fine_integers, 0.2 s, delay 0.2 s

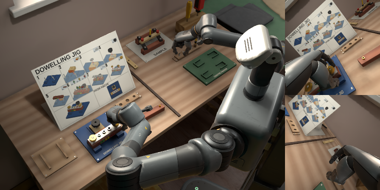R 443 -400 124, 0 0 -100, 100 6 0, 14, tips 17 25 123, 25 67 125, 6 44 75, -13 40 67. L 506 94 85, 1 0 -100, -92 39 -1, 22, tips 17 -20 123, 26 -74 125, 6 -43 75, -13 -40 67. Base. Camera 55 770 1226, 29 -58 -76, -89 -46 1
44330,-40030,12359,-21589,-22812,-4,1366,1676,2545,12318,2534,6710,12477,560,4413,7451,-1309,4010,6654,50611,9385,8490,-17316,26155,-67,2180,1688,-2044,12321,2600,-7411,12507,560,-4338,7485,-1310,-4021,6675,0,0,0

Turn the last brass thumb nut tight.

44198,-39967,12460,-21602,-22825,-12,1358,1697,2474,12314,2564,6667,12479,560,4389,7410,-1330,4006,6607,49283,13399,8568,-17351,26137,-26,1873,1693,-2042,12322,2571,-6892,12421,560,-4344,7417,-1312,-4020,6685,-17,0,17
